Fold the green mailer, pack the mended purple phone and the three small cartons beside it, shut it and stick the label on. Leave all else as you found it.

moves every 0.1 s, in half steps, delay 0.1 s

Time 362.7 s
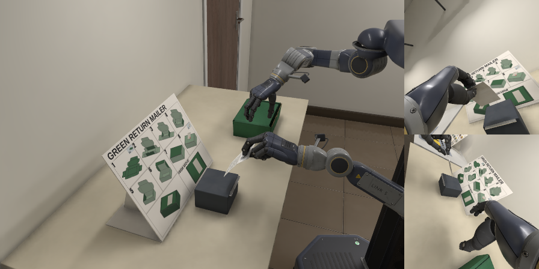C531 R548638520485599491414483452080t515499625i523594626m506594625r490540566l479539560e609611607 L529629447425559529559580488000t516454623i524444624m506442624r490458556l478458551e643654391

hold
R508502542501496498500t500503500i500497500m500496500 L512500542501500503500e493532543
R514504585503494495500t500504500i500496500m500495500 L523502586e487558588
R518504604503492495500m500495500 L529500608501500503500e489562608
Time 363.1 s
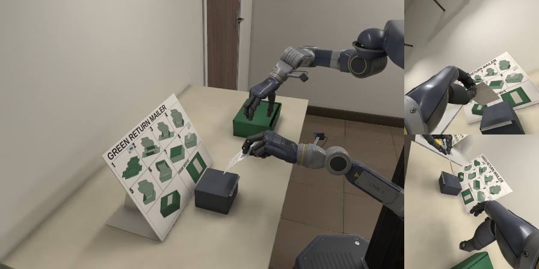C531 R549638529487599493415485450075t515502625i523592626m506591625r490540566l479539560e618611612 L531630456424558530558581489000t516454623i524444624m506442624r490458556l478458551e641661401

R516506602503492495500t500507500i500493500m500495500 L528500605e494550608
R512506600503492495500t500509500i500491500m500495500 L526502601501500503500e499538604
R513506596505492496500t500507500i500493500m500492500 L526502597e501526592
R514506594505492496500i500496500m500495500 L525504594e491514562
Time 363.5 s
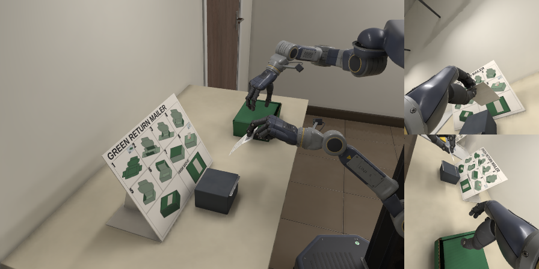C531 R552640551491599494418489444059t515510625i523583626m506584625r490540566l479539560e636613617 L537630479423557530557582489000t516454623i524444624m506442624r490458556l478458551e641670423

R514504594503492495500t500505500i500496500m500493500 L525504594501500503500e474504529
R514506594504492493500t500509500i500496500m500495500 L526502597e453496509
R514506594506492494500t500510500i500493500m500492500 L525500599501500503500e432490504
R513506596506492494500t500509500m500495500 L525500599e418486512
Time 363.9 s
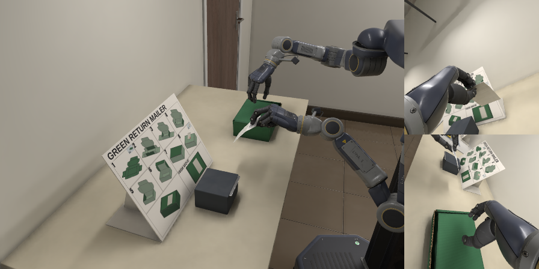C531 R555641573495600496421494439044t515518625i523578626m506576625r490540566l479539560e646615617 L542631500423556530556582490000t515454623i524444624m506442624r490458556l478458551e632669428

R514506597505492496500i500492500m500492500 L527500600502502504500e412482522
R514504597505490496500t499504500m500495500 L528500601e414476535
R514504597506490494500t499504500i500491500m500492500 L528500601501500503500
R513504596506492494500t500505500 L527500600501500503500
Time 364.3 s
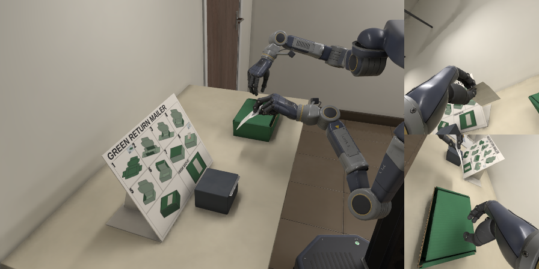C531 R558643595499600499425499434029t515524625i523569626m506568625r490540566l479539560e650614617 L547631522422554530554584490000t515454623i524444624m506442624r490458556l478458551e613664436

R514506590503494495500t500505500i500493500m500495500 L528500598501502503500
R510502557502496497500t500506500m500496500 L528500598501502503500
Rt501508498i500495499m500496499r500500499l500500499 L528502598501500503500
Rt500503500i500499500m500498500r500499500l499500500 L528502598e469460587
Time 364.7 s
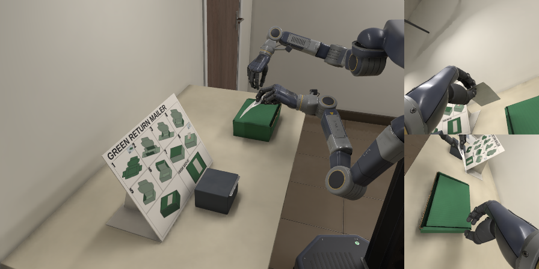C531 R560644609501600500427501431015t515532624i523562626m506562625r490540566l479539560e649613617 L553632545421553531552585491000t515454623i524444624m506442624r490458556l478458551e604657453

Rr500499500l499500500 L528500598501502503500e478456587
Ri500501500r500500501l500500501 L528500598e492456588
Rt500499500r500501500l501500500 L527502595502500501500e503456588
L523500579502500501500
